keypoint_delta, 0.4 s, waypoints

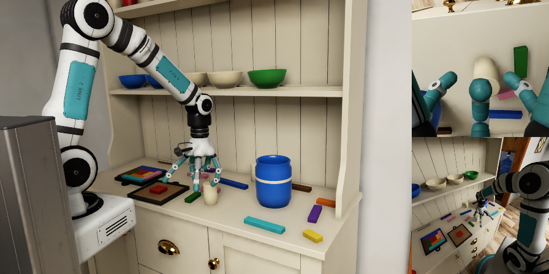R -40 387 1029, -4 100 -3, 10 4 99, 105, tips 0 -119 127, 112 -37 129, 24 33 147, 13 -17 93, -39 -13 147. Base. Camera 489, -1 23 97, 100 6 0

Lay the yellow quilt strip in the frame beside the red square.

R632503394482499504518500498t500500501i501500500m500500500r500500500l500500500 B500500500
